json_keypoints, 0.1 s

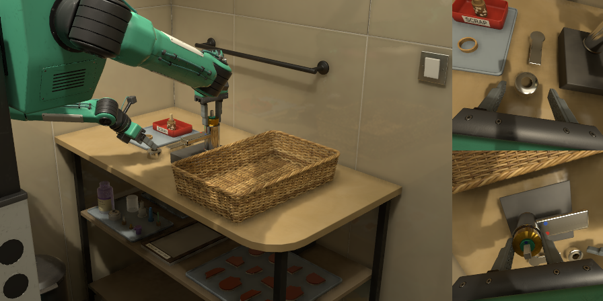R 690 64 149, -1 0 -100, -99 11 1, 46. L 534 232 60, 71 -4 -71, -5 -100 1, 76. Base. Camera -595 -1286 771, 66 66 -37, 71 -71 0
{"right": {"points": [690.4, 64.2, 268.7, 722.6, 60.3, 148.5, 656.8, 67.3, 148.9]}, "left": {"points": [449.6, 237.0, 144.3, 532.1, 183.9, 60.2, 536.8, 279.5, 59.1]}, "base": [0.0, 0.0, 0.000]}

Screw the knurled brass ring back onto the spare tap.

{"right": {"points": [688.6, 62.3, 268.3, 711.4, 46.0, 148.2, 663.8, 76.2, 148.3]}, "left": {"points": [448.9, 236.5, 144.8, 531.5, 183.6, 60.6, 536.2, 279.2, 59.6]}, "base": [-0.1, -0.1, 0.000]}
